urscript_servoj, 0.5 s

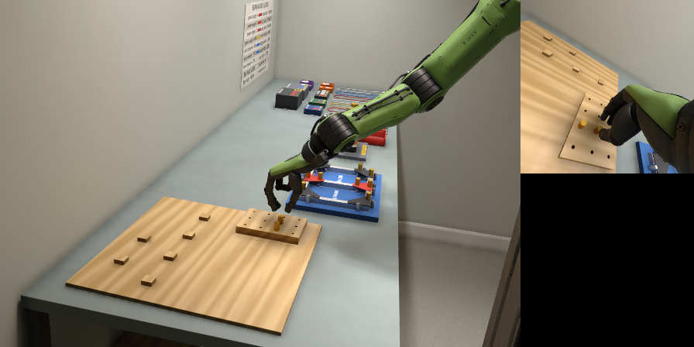R joints -4 36 82 -69 78, 400 -506 73, 0 0 -100, 30 -95 0, 14, tips 15 32 124, 24 62 125, 6 61 125, -10 40 66. Torso joints 923. Base. Camera 1280 227 592, -69 -63 -36, -70 72 7
servoj([-0.0651, 0.6319, 1.4349, -1.2016, 1.3636])
rq_move(217)
set_thumb([0.015, 0.032, 0.124])
set_index([0.024, 0.062, 0.125])
set_middle([0.006, 0.061, 0.125])
set_ring([-0.010, 0.040, 0.066])
set_torso([0.923])
set_base([0.000, 0.000, 0.0000])

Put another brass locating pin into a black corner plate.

servoj([-0.0767, 0.6179, 1.3722, -1.0707, 1.2842])
rq_move(216)
set_thumb([0.015, 0.033, 0.124])
set_ring([-0.010, 0.040, 0.065])
